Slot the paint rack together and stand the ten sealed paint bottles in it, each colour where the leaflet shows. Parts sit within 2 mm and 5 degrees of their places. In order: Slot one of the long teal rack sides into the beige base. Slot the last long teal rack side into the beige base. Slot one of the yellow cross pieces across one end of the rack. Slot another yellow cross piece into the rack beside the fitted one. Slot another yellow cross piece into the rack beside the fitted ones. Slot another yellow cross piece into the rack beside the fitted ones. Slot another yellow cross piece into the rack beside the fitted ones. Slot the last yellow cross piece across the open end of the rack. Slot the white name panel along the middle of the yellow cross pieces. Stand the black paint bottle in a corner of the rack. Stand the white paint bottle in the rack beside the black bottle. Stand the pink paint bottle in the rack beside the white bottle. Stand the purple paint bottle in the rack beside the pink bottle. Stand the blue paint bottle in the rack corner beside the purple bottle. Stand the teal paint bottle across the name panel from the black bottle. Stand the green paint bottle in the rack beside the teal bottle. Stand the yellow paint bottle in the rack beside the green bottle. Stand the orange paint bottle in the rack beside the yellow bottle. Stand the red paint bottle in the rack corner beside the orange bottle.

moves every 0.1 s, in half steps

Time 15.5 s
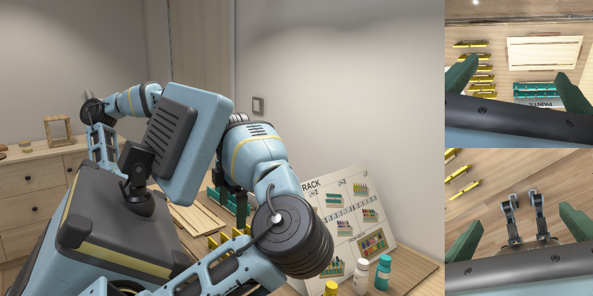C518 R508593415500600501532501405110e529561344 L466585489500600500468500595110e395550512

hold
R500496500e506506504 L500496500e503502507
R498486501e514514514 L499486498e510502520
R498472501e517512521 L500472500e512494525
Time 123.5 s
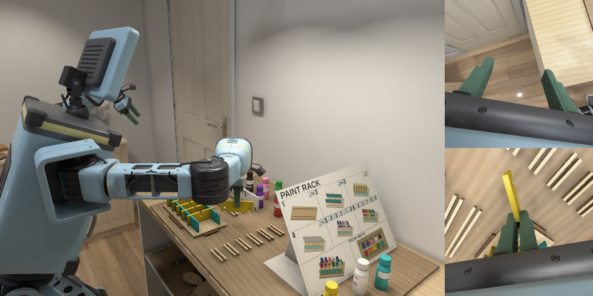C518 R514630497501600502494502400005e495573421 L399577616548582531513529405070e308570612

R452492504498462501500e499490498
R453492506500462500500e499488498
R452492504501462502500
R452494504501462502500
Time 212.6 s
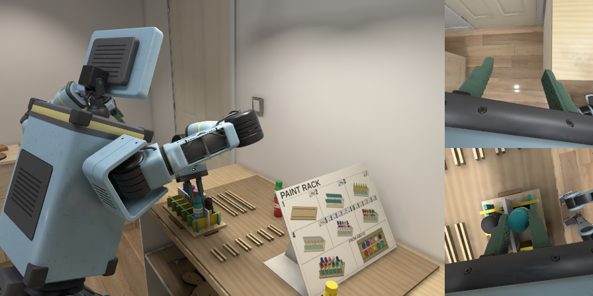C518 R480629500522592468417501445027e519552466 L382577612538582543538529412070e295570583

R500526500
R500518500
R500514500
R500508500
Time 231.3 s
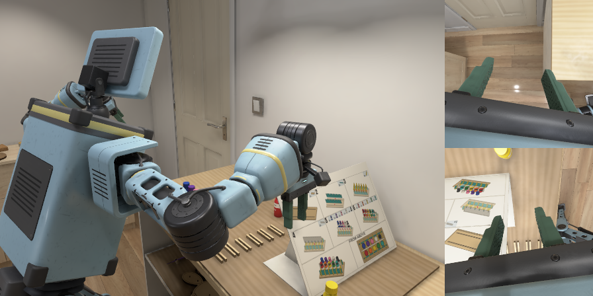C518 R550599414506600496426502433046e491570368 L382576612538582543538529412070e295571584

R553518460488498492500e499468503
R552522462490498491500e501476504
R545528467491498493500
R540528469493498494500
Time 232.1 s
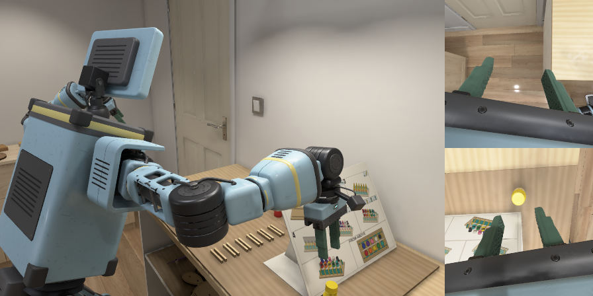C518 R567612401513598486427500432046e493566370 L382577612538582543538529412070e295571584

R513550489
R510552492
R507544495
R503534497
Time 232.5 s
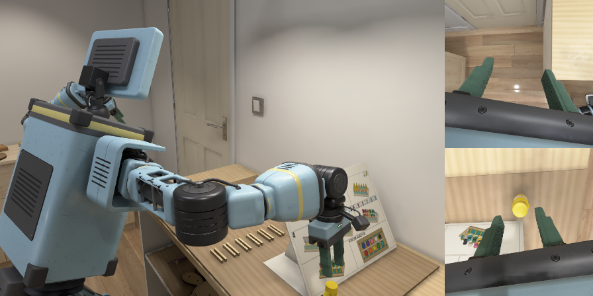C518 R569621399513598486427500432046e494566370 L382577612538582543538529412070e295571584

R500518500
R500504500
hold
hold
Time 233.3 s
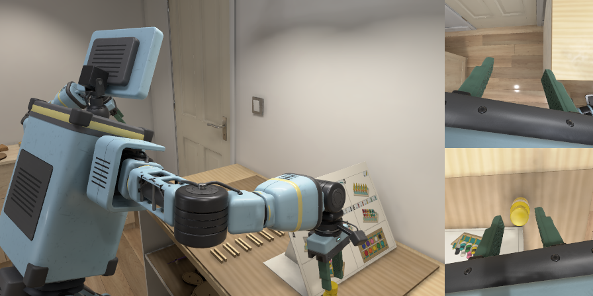C518 R569631399514598486427501432046e494567370 L382577612538582543538529412070e295571584

R500536500
R500524500
R500512500
hold
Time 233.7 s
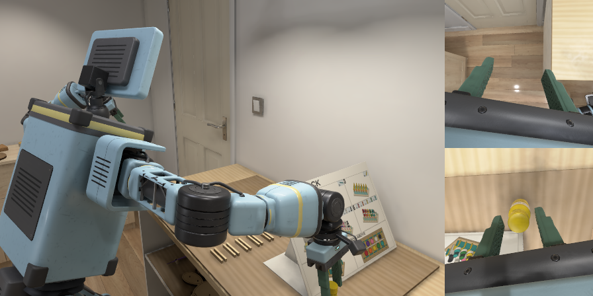C518 R569636399514598486427501432046e494567371 L382577612538582543538529412070e295571584

hold
R501500502498498501460
R500500500498498501460
R500500500500500500460
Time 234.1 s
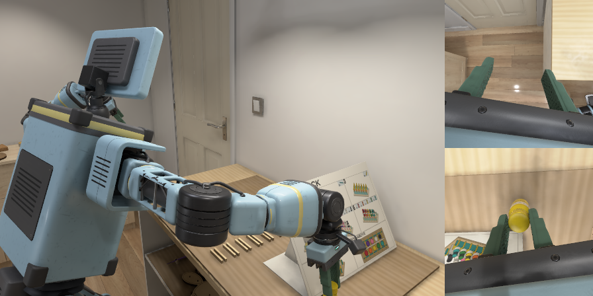C518 R569636399514598485428500431029e495567371 L382577612538582543538529412070e295571584

R500500500500500500471
R500498500500500500500
R500486500
R500470500
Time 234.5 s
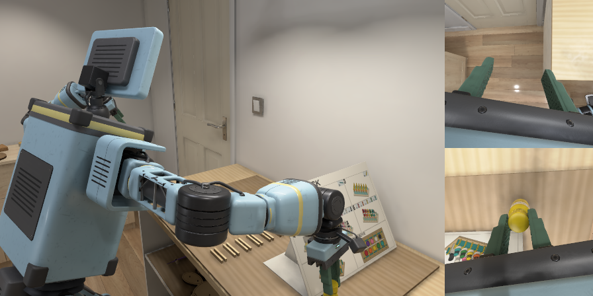C518 R569634399514598485428500431027e494567371 L382577612538582543538529412070e295571584

R499450503
R499434503e494500496
R495432504e494502496
R491434506
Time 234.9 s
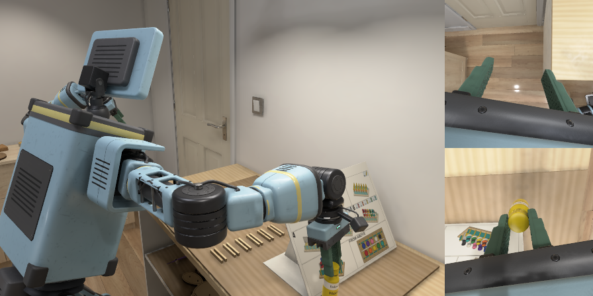C518 R568620399514598485428500431027e493567370 L382577612538582543538529412070e295571584

R488436509
R485440512
R481444516502500499500
R478448520
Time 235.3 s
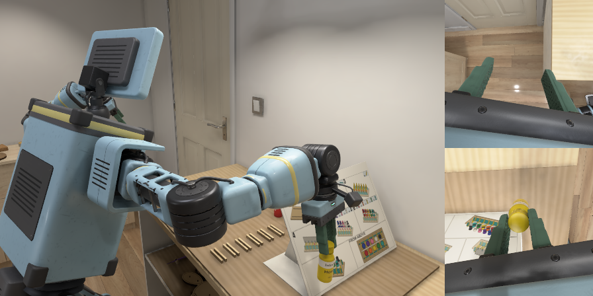C518 R565608402515598486428501431027e492565369 L382577612538582543538529412070e296571584

R474452521503502501500
R469452525503502503500
R466456528505502502500
R463460532507500502500e493480498
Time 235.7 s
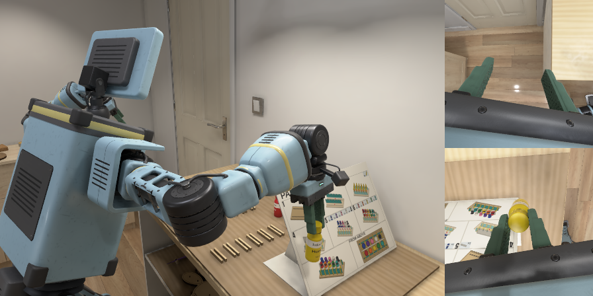C518 R558598408514598489427502432027e491564369 L382577612538582543538529412070e296571584

R458464536508502503500e483466494
R455468539510502505500e481462495
R452472542510502505500e481462497
R450476543511502506500e480460499
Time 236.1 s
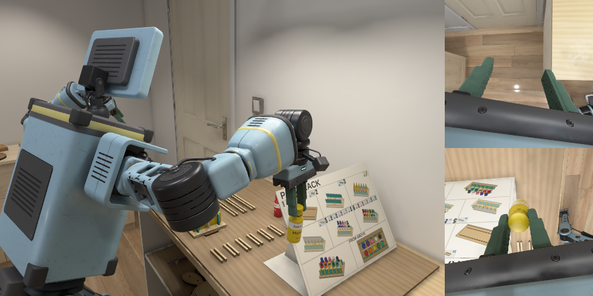C518 R548591417511599495426505433027e488557368 L382576612538582543538529412070e295571584

R446480549511502506500e483464500
R445482552509502507500e492482501
R444484554509502507500
R447492551507502508500
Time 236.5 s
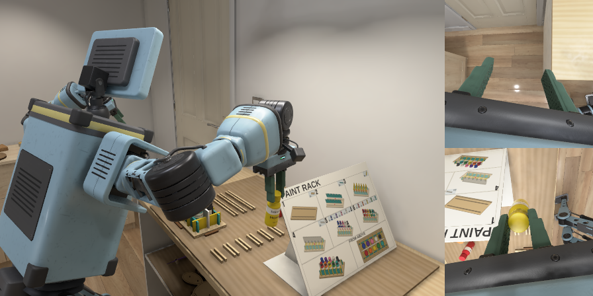C518 R536588428506600502425506435027e486552368 L382577612538582543538529412070e295571584

R466496533
R487498511503500503500
R498498501503500501500
hold
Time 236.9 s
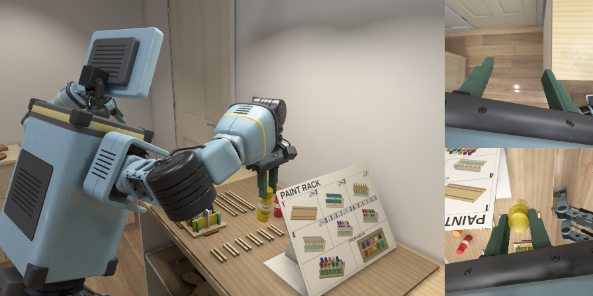C518 R533587430504600504424506435027e486552368 L382577612538582543538529412070e295571584

hold
Re511520500
Re517536500
Re520540503
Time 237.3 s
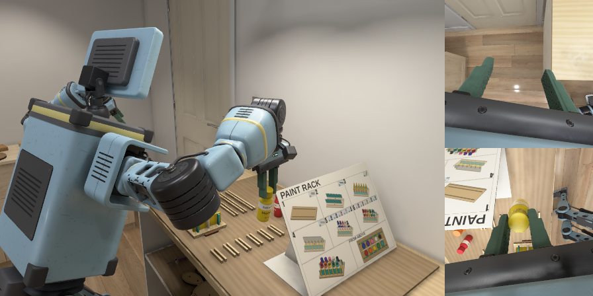C518 R533587430504600504424506435027e488556368 L382577612538582543538529412070e295571584

Re518538502
R500500500e519534505
Re517532506
Re518532508
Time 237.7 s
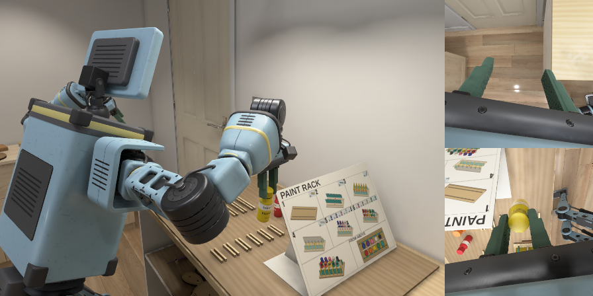C518 R533587430504600504424506435027e491563369 L382577612538582543538529412070e295571584

Re516528507
Re514524508
Re514522509
R486500514501500502500
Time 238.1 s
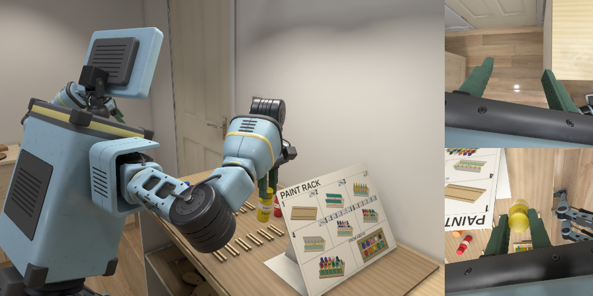C518 R533587431504600504424506435027e494569371 L382576612538582543538529412070e295571584

R461496539504502505500e510494509
R442498559503502507500e513482512
R434500567503502507500e517476517
R433502569503502507500e525478525
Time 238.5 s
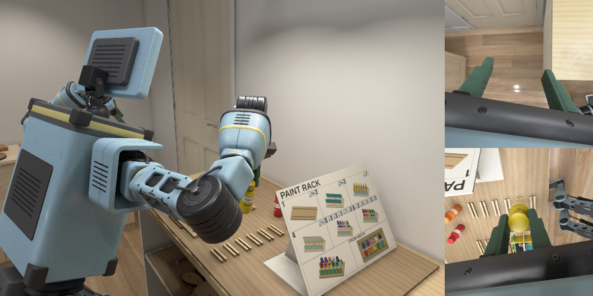C518 R520587443500600506423504436027e497566373 L382576612538582543538529412070e295571584

R432506572501502508500e541494540
R431508576499502509500e565524562
R432510578498502507500
R433512582495502504500e587548612
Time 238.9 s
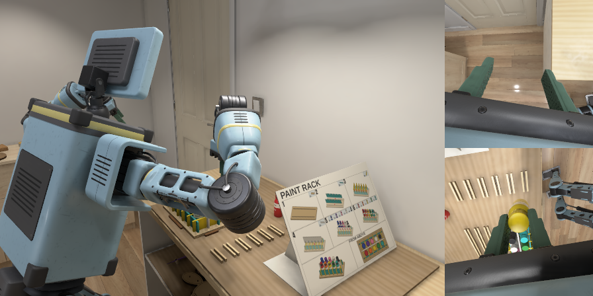C518 R507589457495600505422499437027e510570386 L382577612538582543538529412070e295571584

R433512582493502503500e577530625
R433510582492502501500e562510630
R435512581490504497500e550500633
R438510582491504495500e537492638
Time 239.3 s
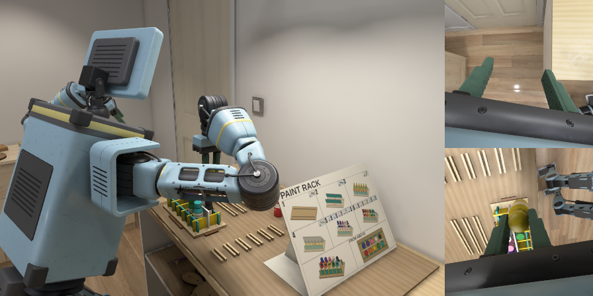C518 R491592477495600498421495439027e525574415 L382577612538582543538529412070e296571584

R440512584491504493500e523486641
R443512585488504492500e509480643
R444512586489504489500e495476641
R446512588490504487500e482474636
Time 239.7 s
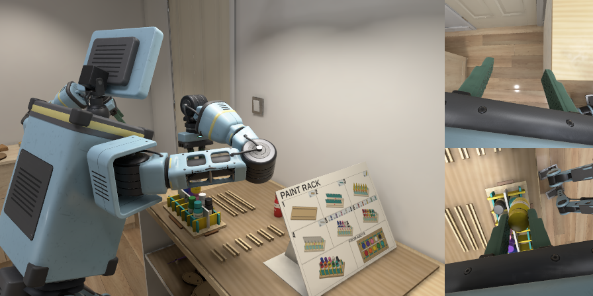C518 R479594496502599489419496442027e527570446 L382577612538582543538529412070e295571584

R448514587490504487500e469472630
R453514583493504488500e464474611
R456518580496504489500e460460591
R465524563e467456558
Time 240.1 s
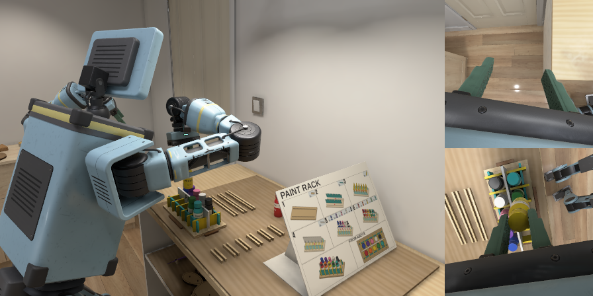C518 R469598513511598483417500445027e520563471 L382577612538582543538529412070e296571584

R475530546499500498500e478464532
R487540527e490478513
R495554510e496480500
R501562502e501482491
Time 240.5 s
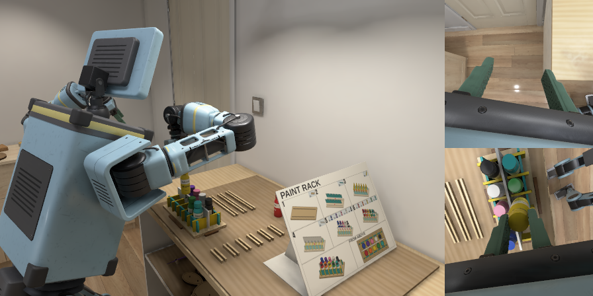C518 R466608518512598482417500445027e516557475 L382576612538582543538529412070e295571584

R502568499e503504497
R500560500e505524502
R500546500e505524502
R500526500
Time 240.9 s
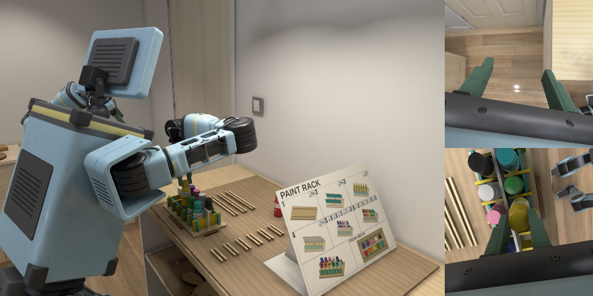C518 R467620518511598483417500445027e517559476 L382577612538582543538529412070e295571584

hold
hold
hold
hold
R503502501505502502500
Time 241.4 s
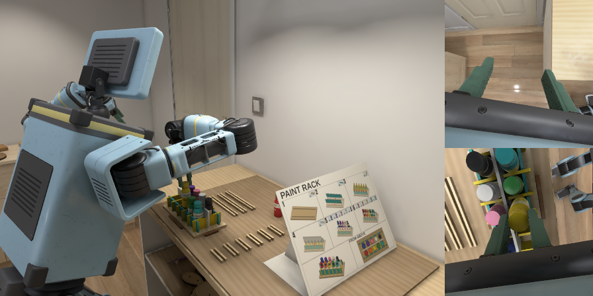C518 R466620518511598483417500445027e517560476 L382577612538582543538529412070e295571584

R504506500508502503500
R504514500506500504500
R503520501
R500526500
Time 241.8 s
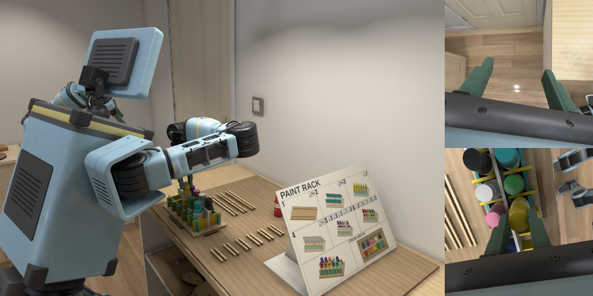C518 R467623518509599487417500445027e519562473 L382577612538582543538529412070e295571584

R500528500
R500530500
R500530500
R500526500
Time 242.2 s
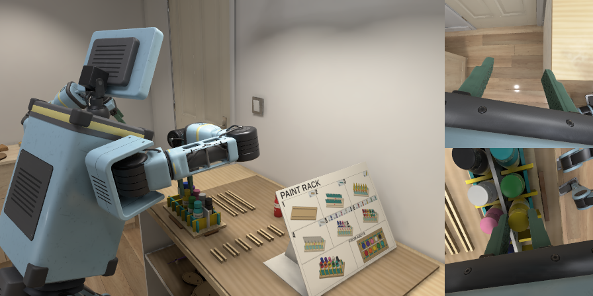C518 R467630519509599487416500445027e519566474 L382577612538582543538529412070e295571584

R500520500
R498512501
R498508501
hold
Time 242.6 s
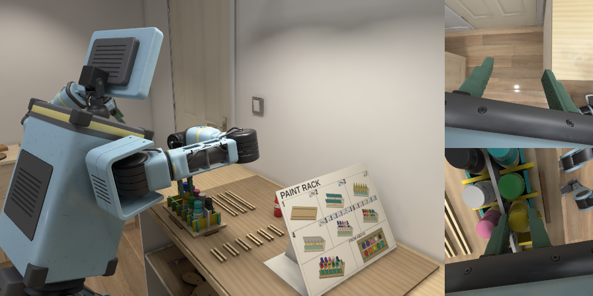C518 R467632519509599487416500445027e519568475 L382576612538582543538529412070e296571584

hold
R500500500
R498498501
R498504501
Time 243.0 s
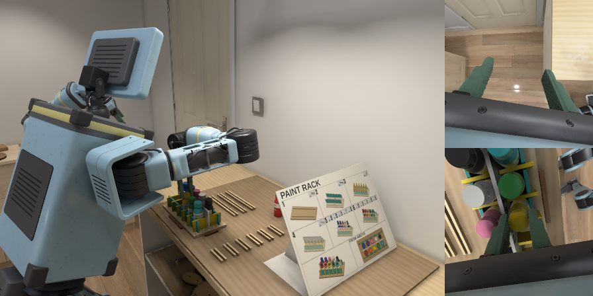C518 R467632519509599487416500445027e519568474 L382577612538582543538529412070e295571584

R500510500
R500512500
hold
hold
R502504499
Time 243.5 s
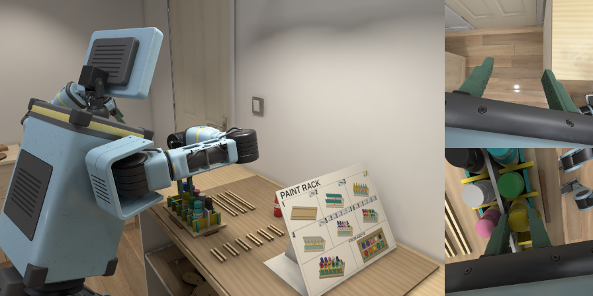C518 R467632519509599487416500445027e519568475 L382577612538582543538529412070e295571584

R502498499
R502506499
R502514499
R500516500
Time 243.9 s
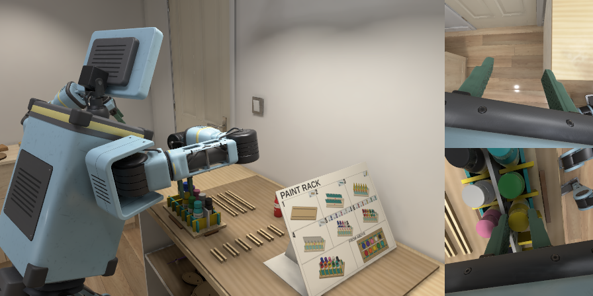C518 R467632519509599487416500445027e519568474 L382576612538582543538529412070e295571584

hold
hold
R502516499
R501500502500500500500
hold
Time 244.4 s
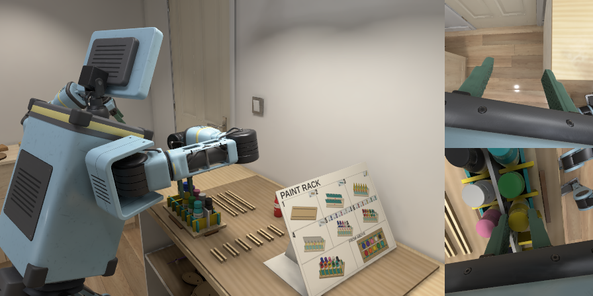C518 R467632519509599487417500445027e519568475 L382577612538582543538529412070e295571584

hold
hold
hold
R500500500500500500510
hold
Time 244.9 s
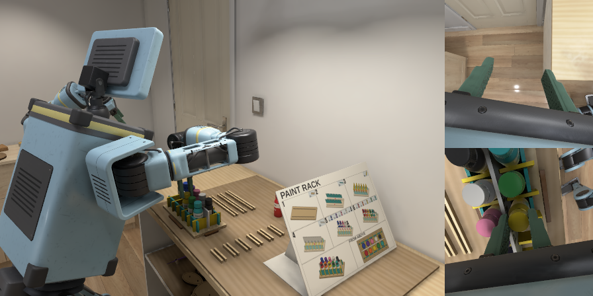C518 R467632519509599487417500445033e519568475 L382576612538582543538529412070e295571584

hold
hold
hold
R501494497
R501482497
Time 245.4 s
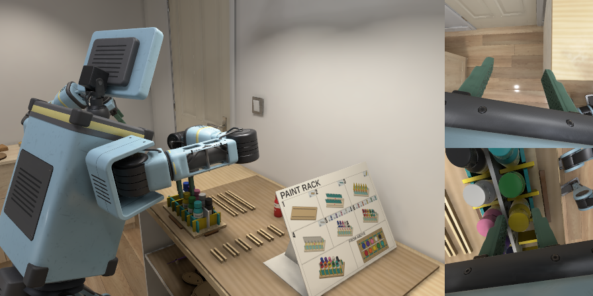C518 R467631519509599487416500445037e519568475 L382577612538582543538529412070e295571584

R502464499
R504454500500500500509
R514460499
R530472495
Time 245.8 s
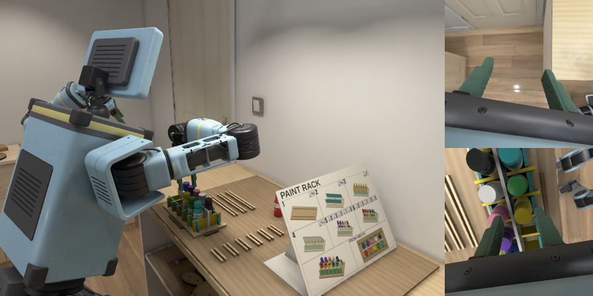C518 R469623519510599487417501445046e519563473 L382577612538582543538529412070e295571584

R551482488
R571490483497498499500
R589496480494496496500
R597502479491494495500e520500441
